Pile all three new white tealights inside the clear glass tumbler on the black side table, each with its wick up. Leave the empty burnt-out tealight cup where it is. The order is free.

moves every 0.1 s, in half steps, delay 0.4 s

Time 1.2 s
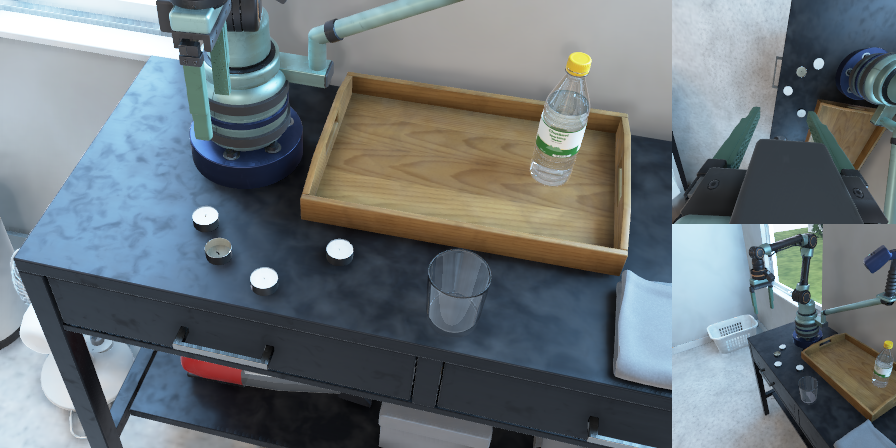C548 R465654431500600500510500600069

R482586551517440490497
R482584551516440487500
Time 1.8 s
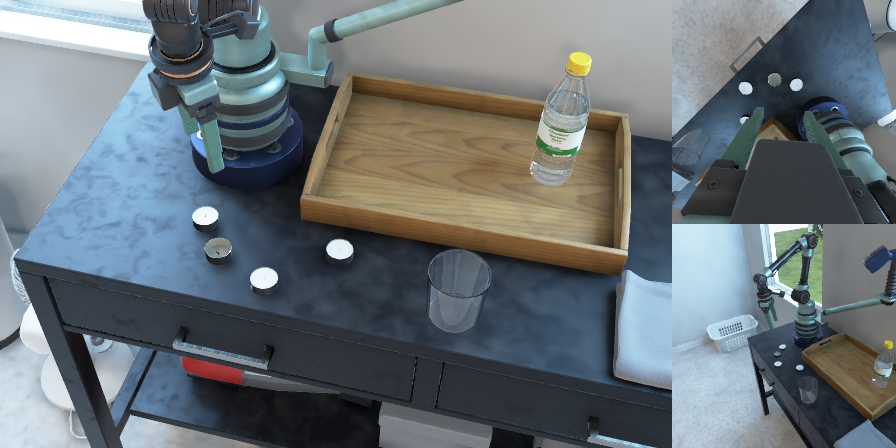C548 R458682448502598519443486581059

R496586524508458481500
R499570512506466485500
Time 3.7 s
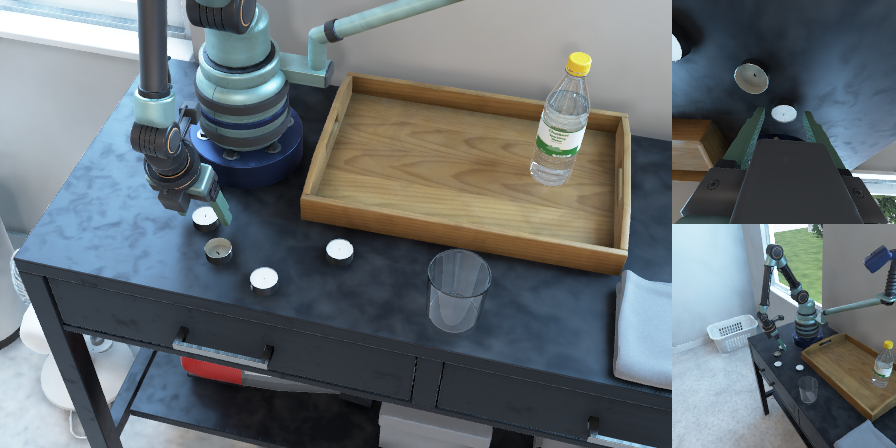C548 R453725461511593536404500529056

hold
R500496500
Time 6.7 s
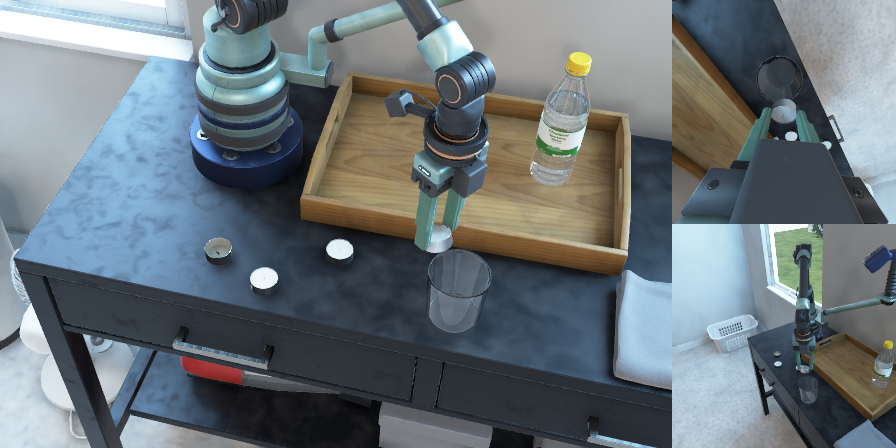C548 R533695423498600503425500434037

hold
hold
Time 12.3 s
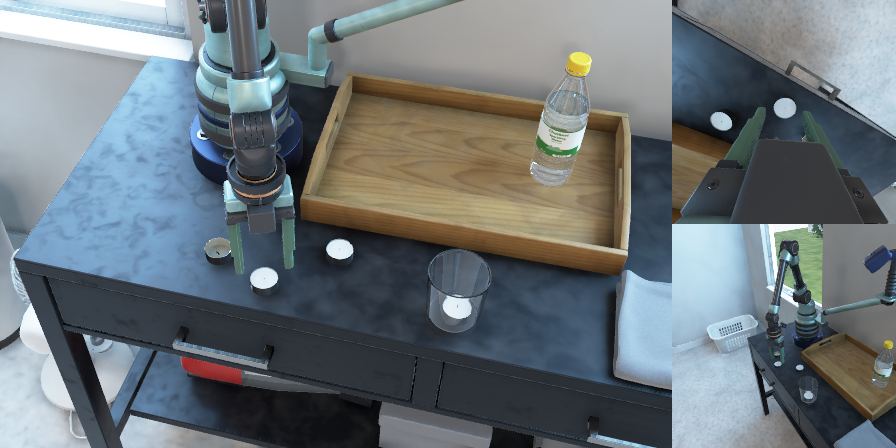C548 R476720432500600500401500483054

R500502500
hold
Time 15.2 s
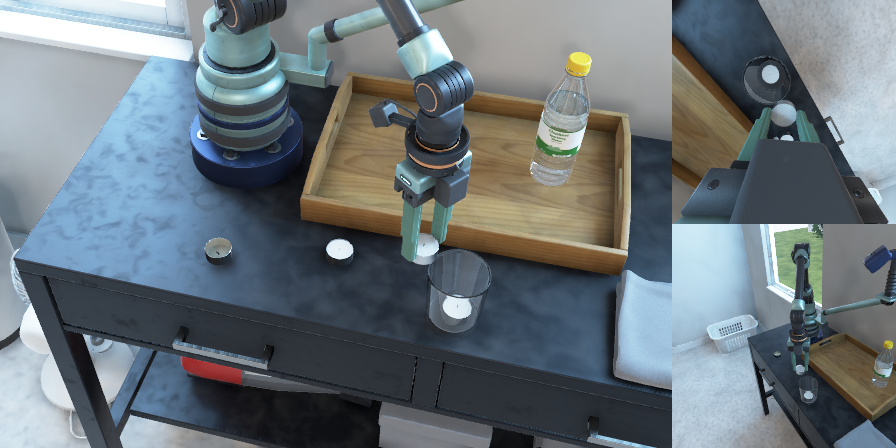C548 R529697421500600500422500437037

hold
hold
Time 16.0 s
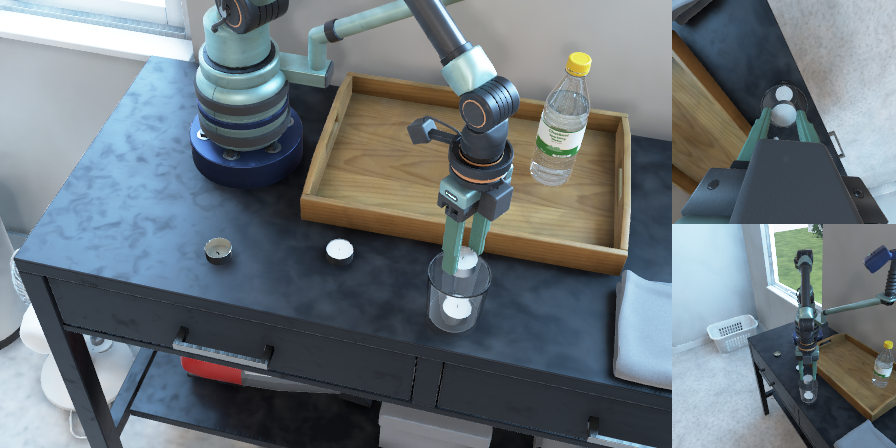C548 R539701419500600500426500433037

R500530500
R500514500500500500510
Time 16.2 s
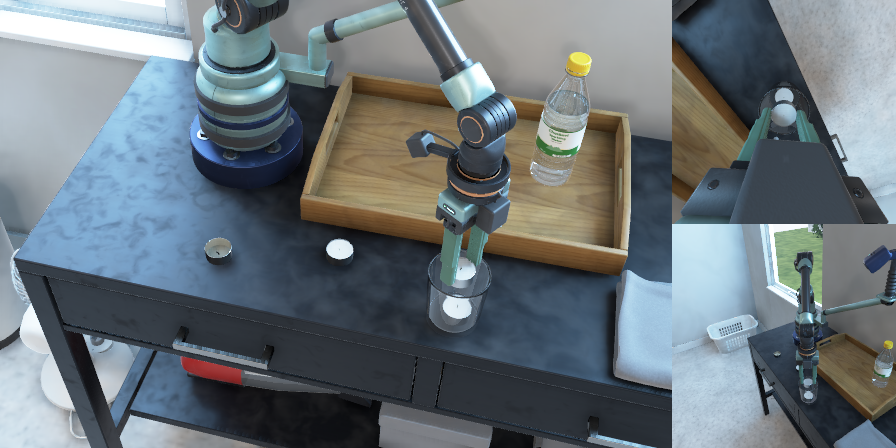C548 R539707419500600500426500433037

R500504500500500500504
hold
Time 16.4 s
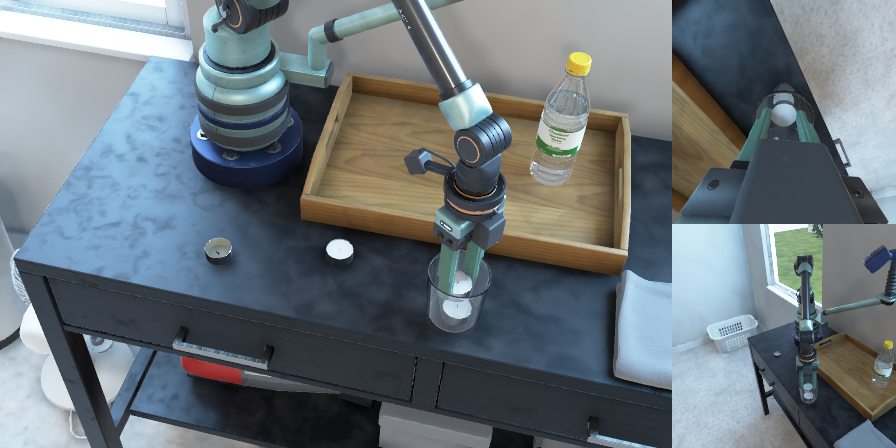C548 R539713419500600500426500433037

R500500500
hold
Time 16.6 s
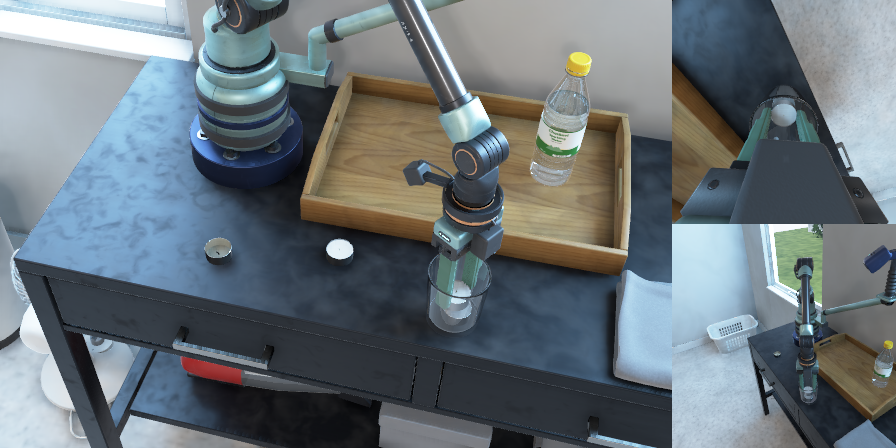C548 R539717419500600500426500433037

hold
R500500500500500500492
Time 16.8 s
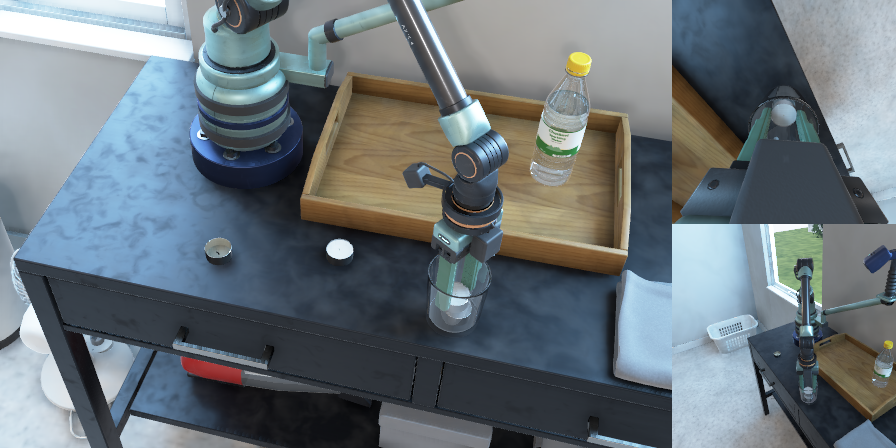C548 R539718419500600500426500433041

hold
hold
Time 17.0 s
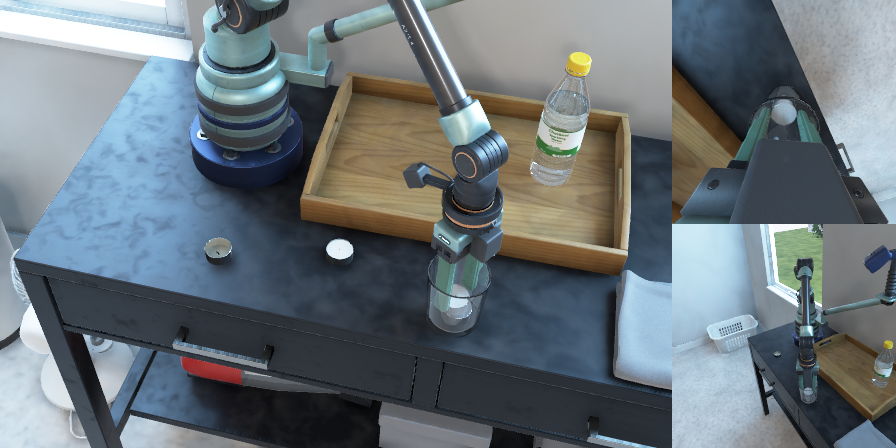C548 R539718419500600500426500433040

hold
R500496500
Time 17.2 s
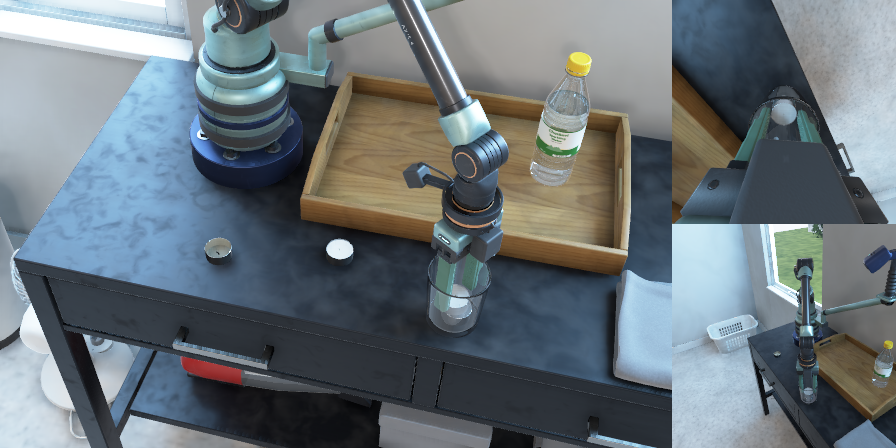C548 R539718419500600500426500433040

R500488500
R500474500
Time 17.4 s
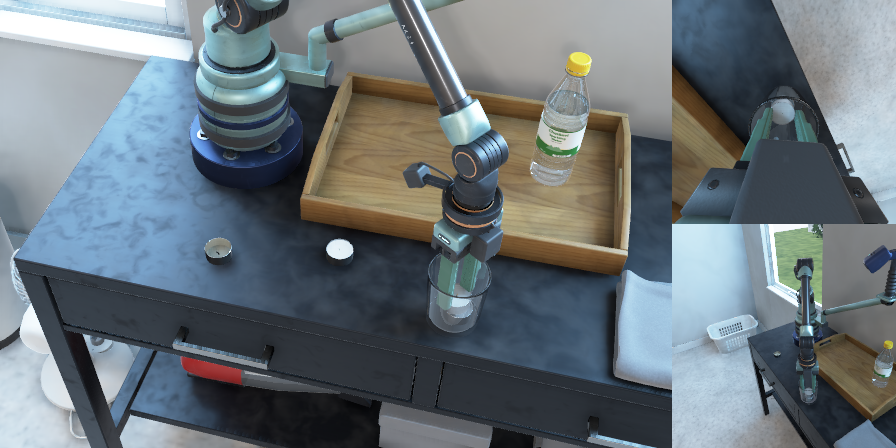C548 R539718419500600500426500433032

R500460500
R499442502500500500503
R495424504
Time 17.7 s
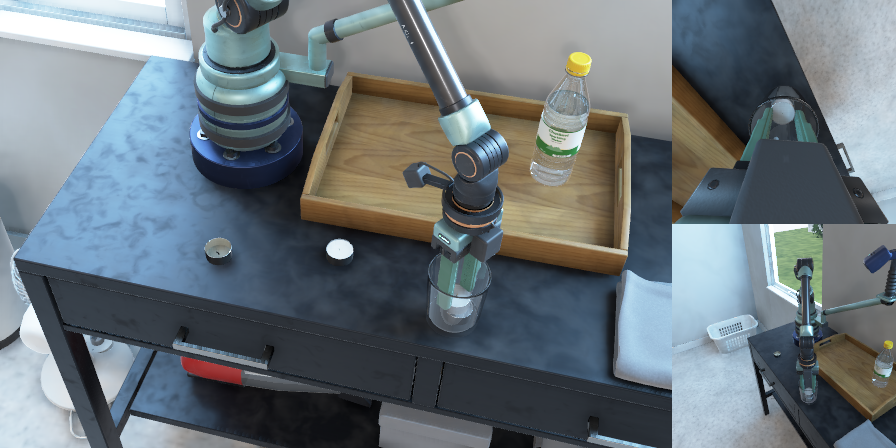C548 R539717419500600500426500433032

R477426516500502500506
R450450534500504500500
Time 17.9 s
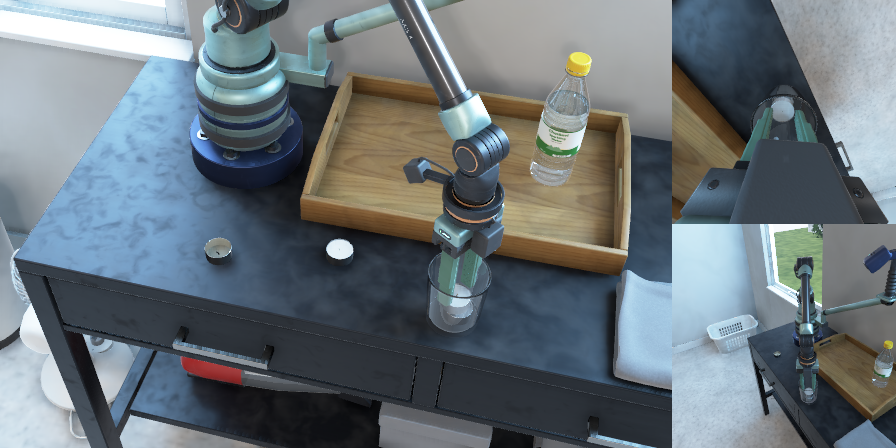C548 R539715419500600500426500433032

R431474548502506501506
R424492555502506501500
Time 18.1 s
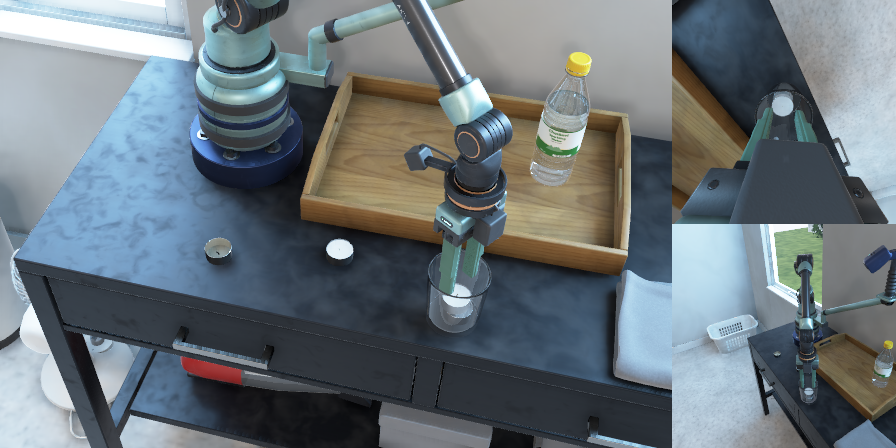C548 R539708419500600500426500433032

R421504555500508500505
R421514555502508501500
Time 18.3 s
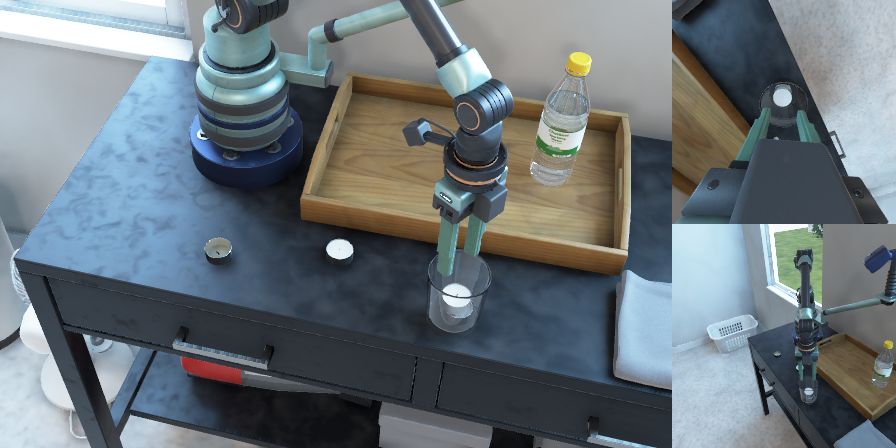C548 R537700421500600500426500433038

R424526555502510501504
R429542551502510501500
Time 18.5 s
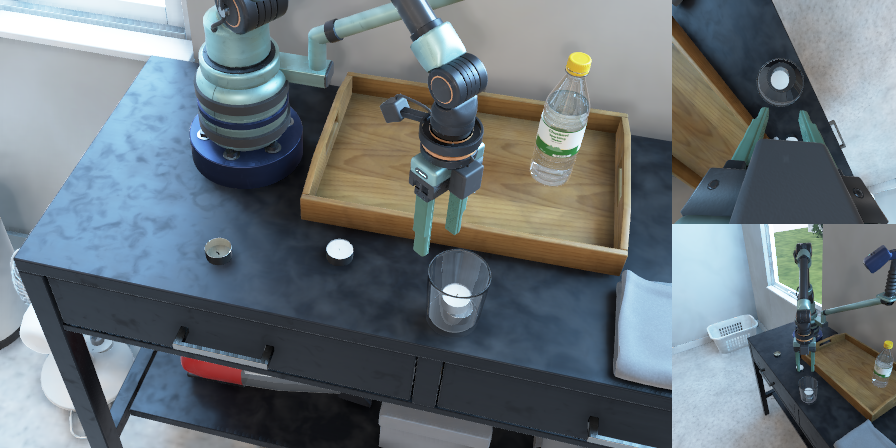C548 R529697426500600500424500435044

R442556543502508501500
R458566530502506501500
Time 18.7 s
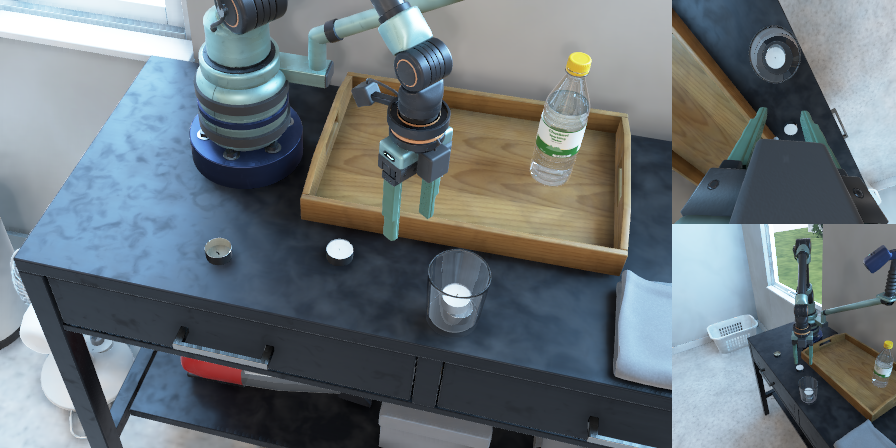C548 R521697432501600499422500437049

R476562518502504501500
R490548508
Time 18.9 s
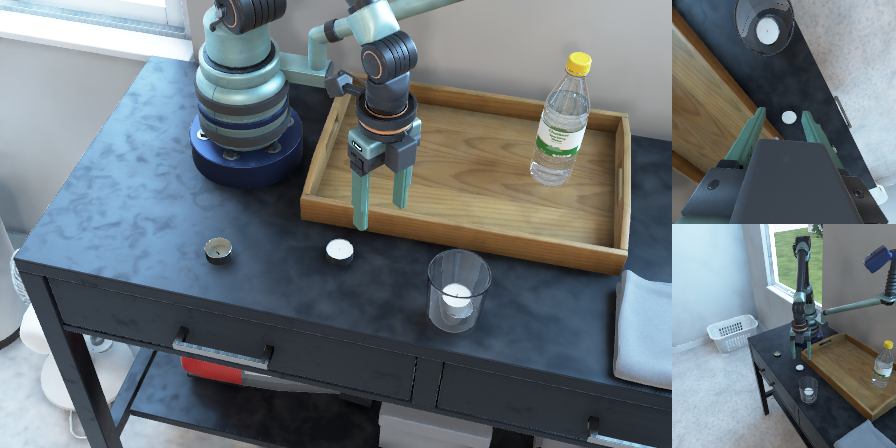C548 R512699438500600499420500440053

R496528502
hold
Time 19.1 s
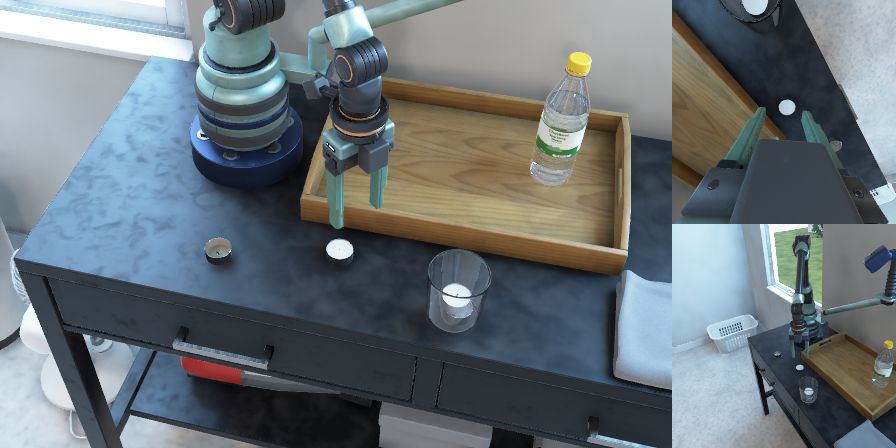C548 R505705443500600500418500442053

hold
hold
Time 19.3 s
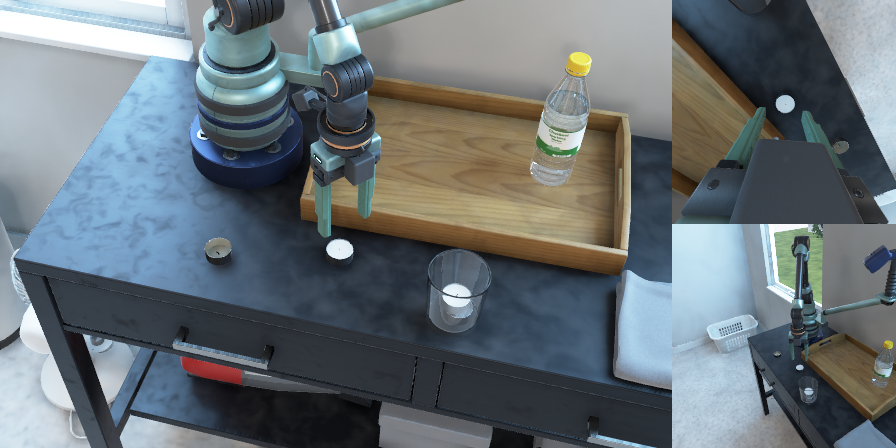C548 R502713445500600500417500444053

R501514498
R500528500
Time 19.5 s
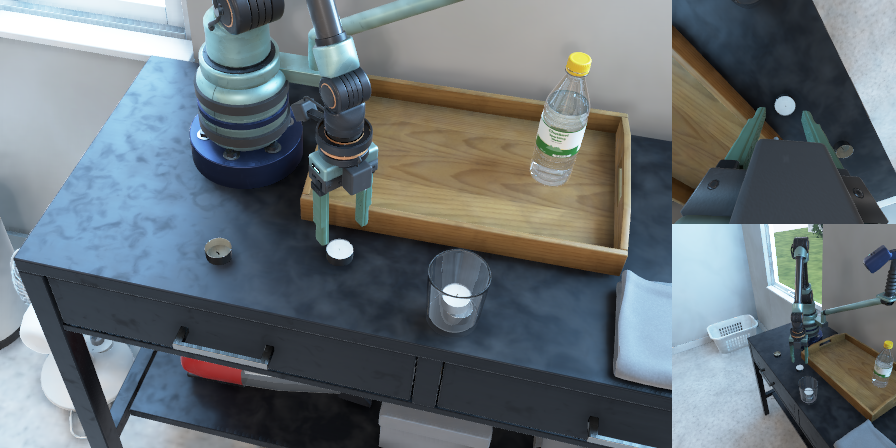C548 R502716445500600500417500444053

R499538502500502500500
R497538501
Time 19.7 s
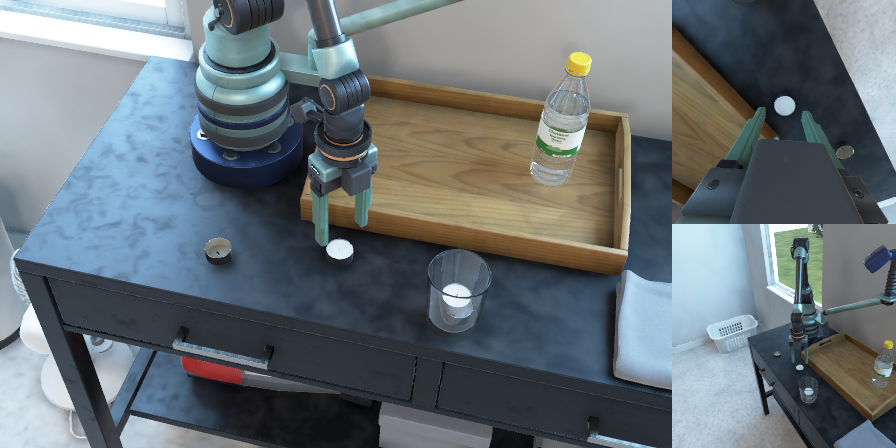C548 R502716445500600500417500444053

R498530499
R500518500
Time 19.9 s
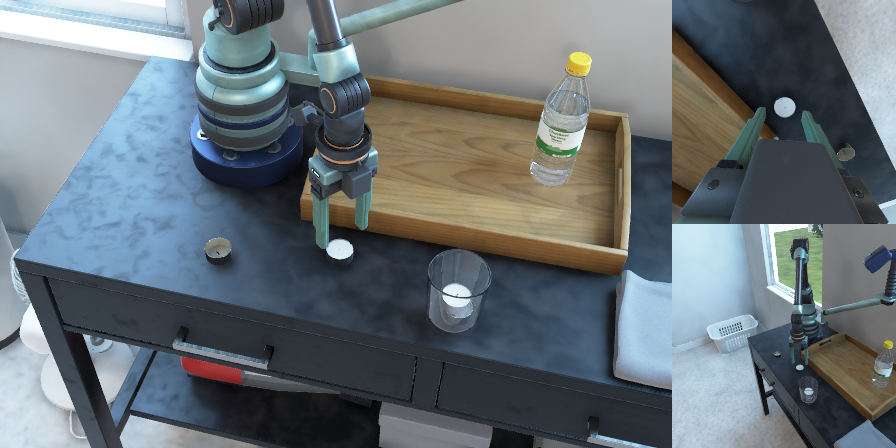C548 R502718445500600500417500444053

R500508500
hold
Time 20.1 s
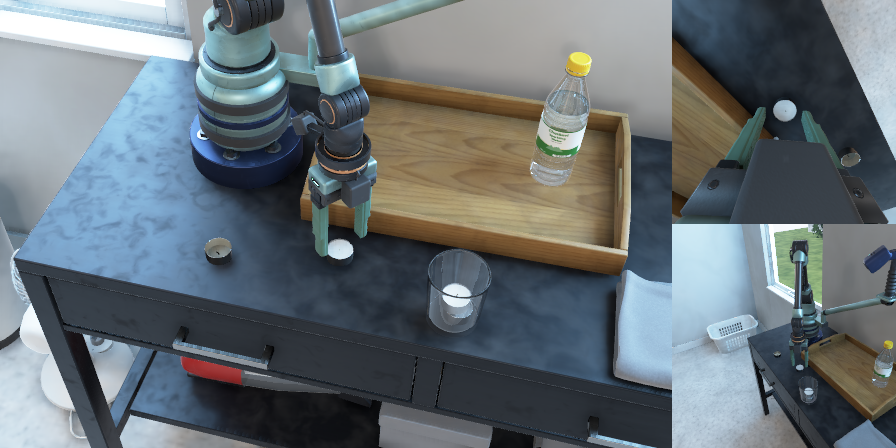C548 R502724445500600500417500445053

hold
R500500500500500500479
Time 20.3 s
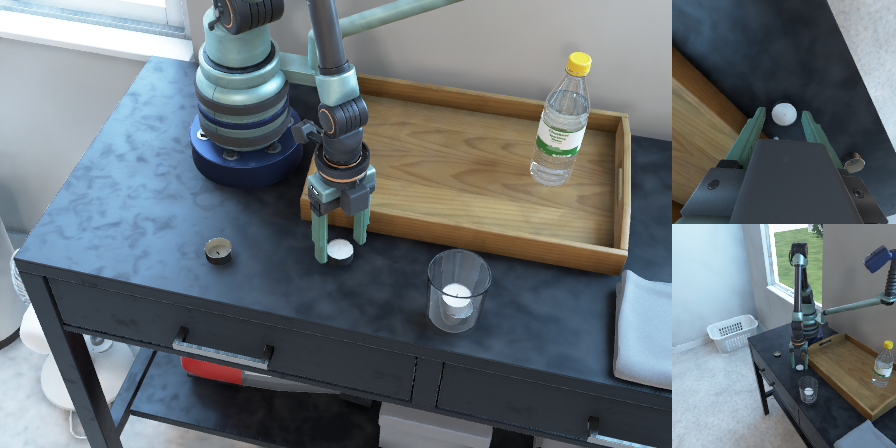C548 R502725445500600500417500445053

hold
hold
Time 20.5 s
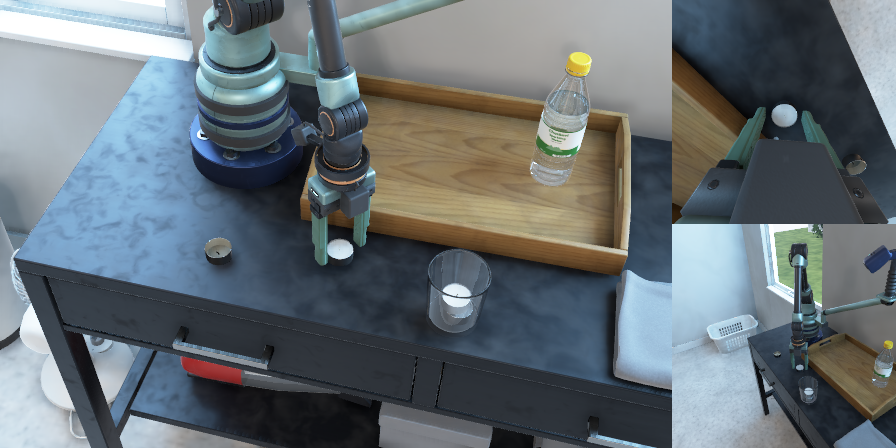C548 R502726445500600500417500445053

hold
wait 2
R500496500500500500494
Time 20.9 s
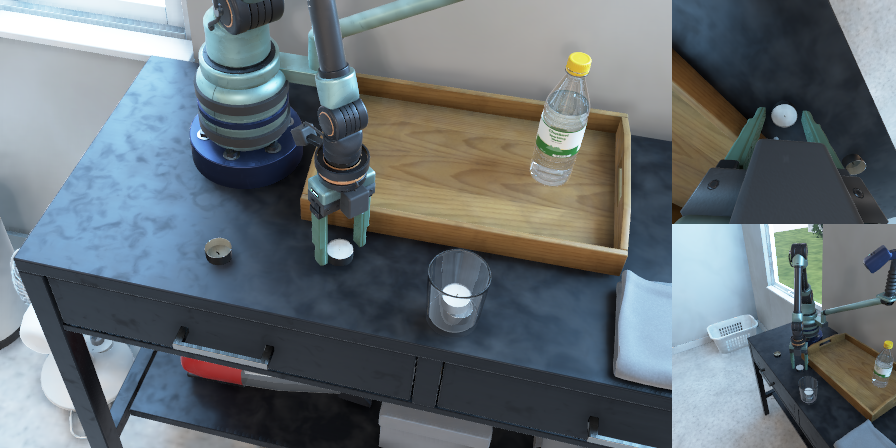C548 R502726445500600500417500445049

R500478500
R501456498
R508430496500498500500
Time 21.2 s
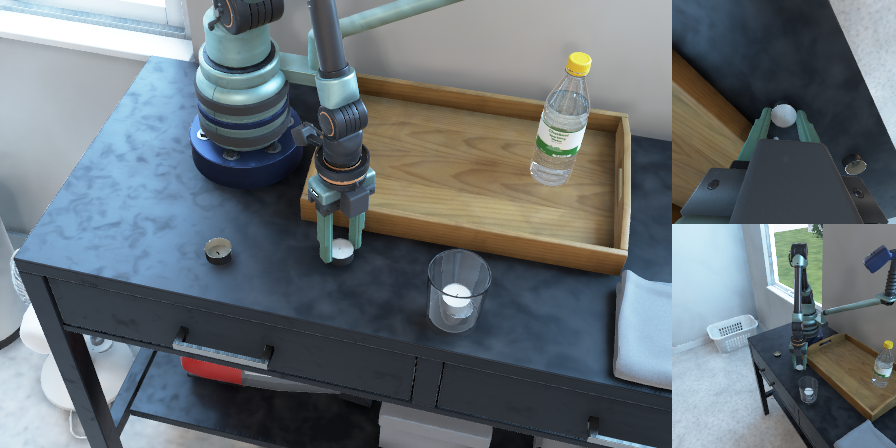C548 R502726445500600500417500445037

R516412491500496500500
R531410480500494500500
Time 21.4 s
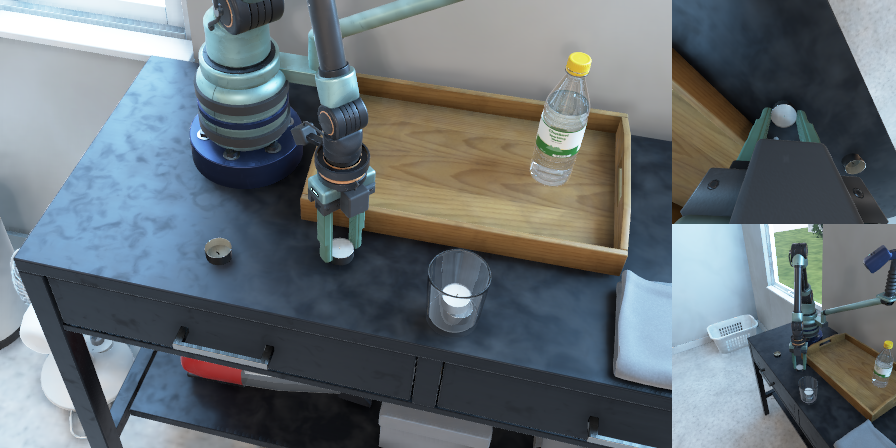C548 R502725445500600500417500445037

R547418466500492500500
R564438456502490501500
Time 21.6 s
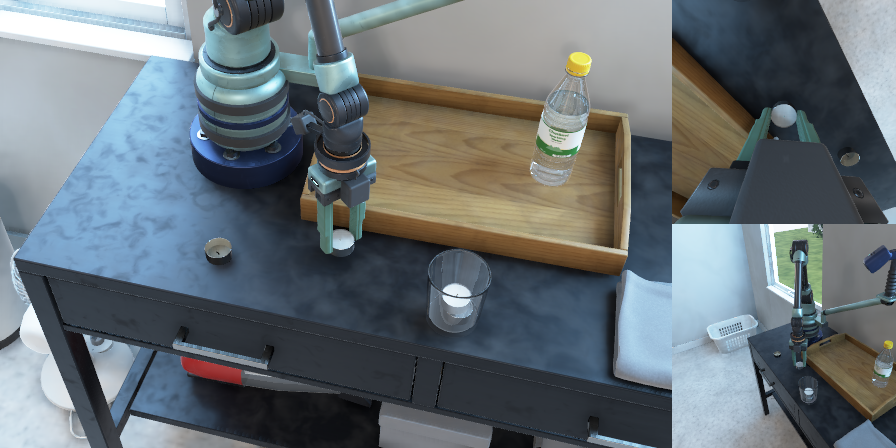C548 R502719445500600500417500444037

R577458446500490500500
R586480440500490500500
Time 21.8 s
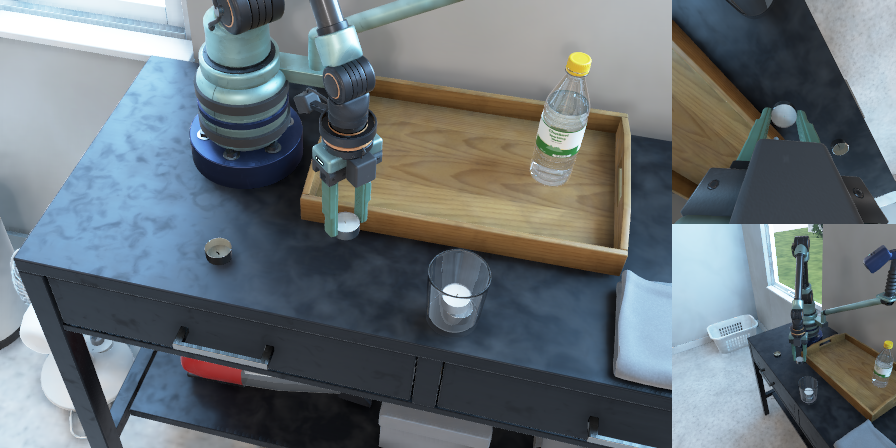C548 R504709444500600500418500443037

R586496440498490499500
R584504441498492499500
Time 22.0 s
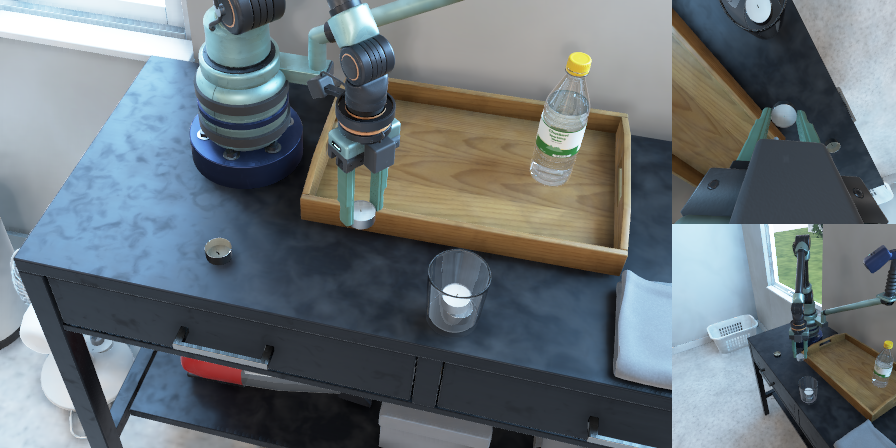C548 R512699438500600500421500439037

R576508448498494499500
R557514462498496499500
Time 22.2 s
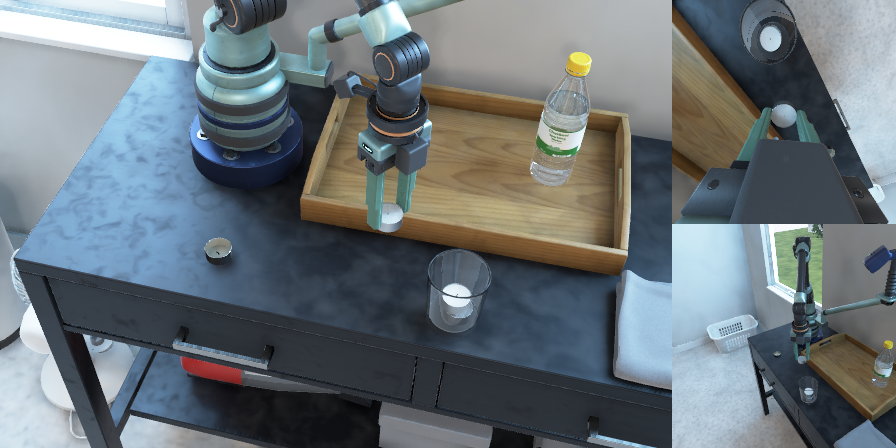C548 R519697433500600500422500437037

R535516478
R515512488
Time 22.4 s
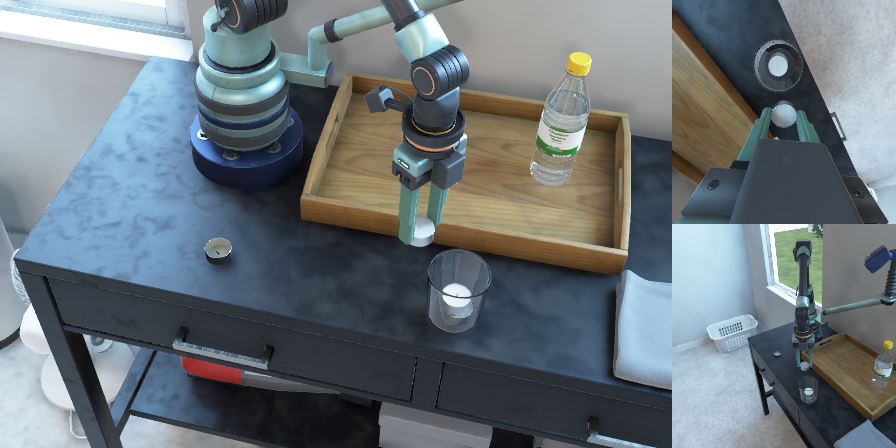C548 R531697425499600501425500434037

hold
hold
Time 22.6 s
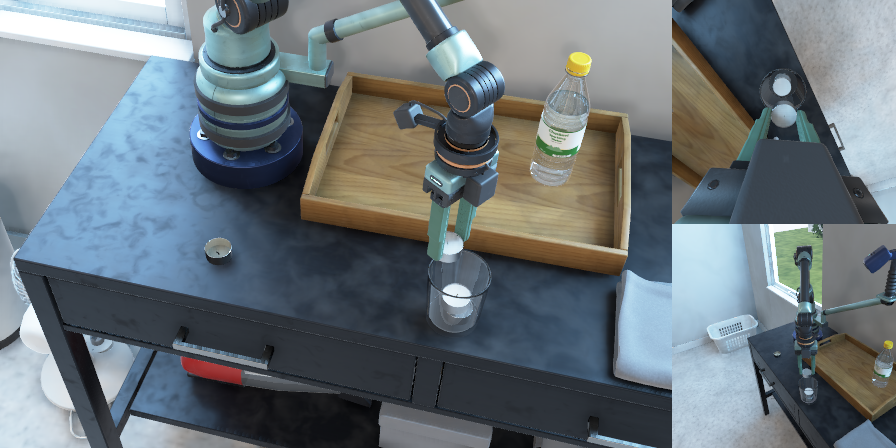C548 R537698421499600501426500433037

hold
R499516497
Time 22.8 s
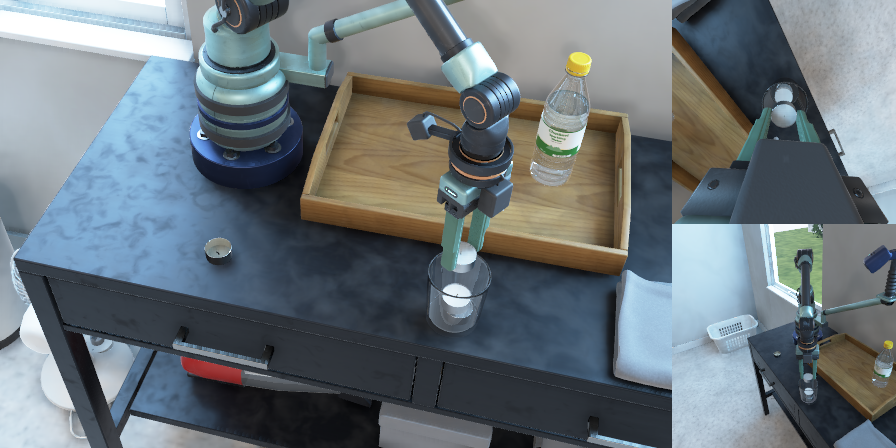C548 R539700420500600500426500433037

R499532497
R498546499
R498552499
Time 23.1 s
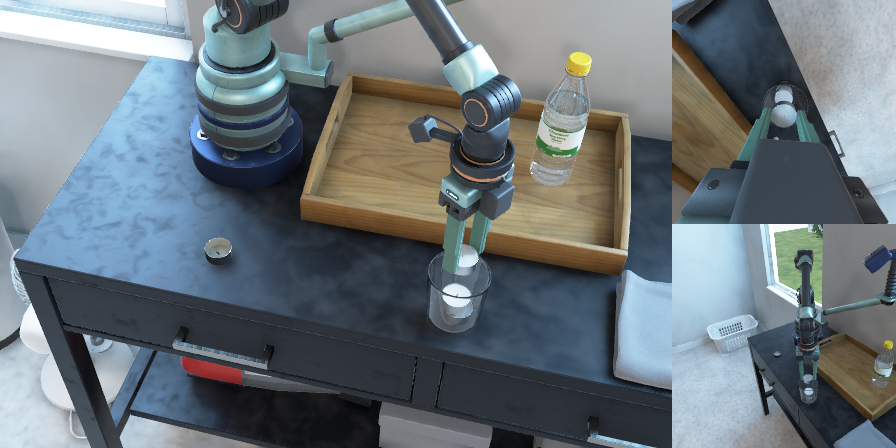C548 R539700420500600500426500433037

R500548500
R500536500
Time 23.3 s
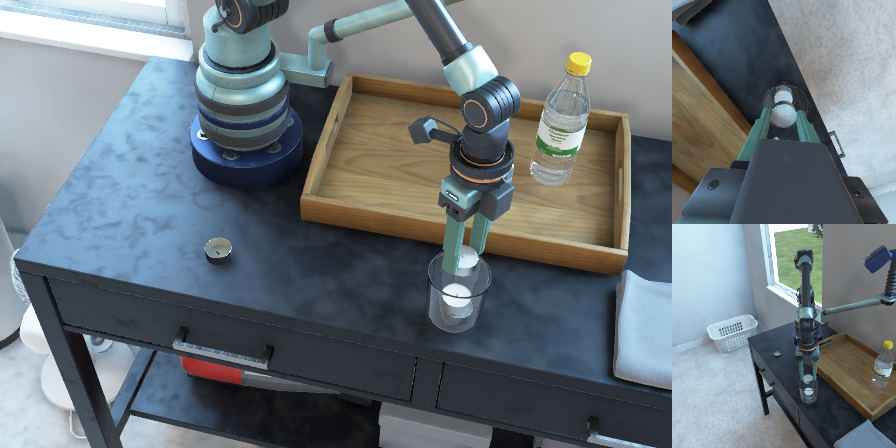C548 R539701419500600500426500433037

R500522500
R500512500500500500510
